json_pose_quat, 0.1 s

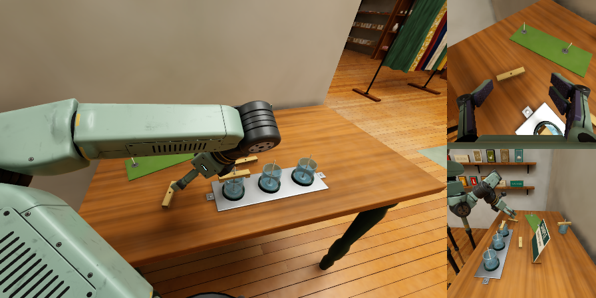R 586 19 941, 40 53 -74, 80 -60 0, 103. Base. Camera 241 -14 1289, 77 -13 -63, -17 -99 0
{"arm": {"position": [0.586, 0.019, 0.941], "rotation": [0.160, -0.835, -0.418, -0.319], "gripper": 0.103}, "base": [0.000, 0.000, 0.000]}

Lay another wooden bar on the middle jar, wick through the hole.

{"arm": {"position": [0.587, 0.036, 0.929], "rotation": [0.192, -0.796, -0.480, -0.316]}}
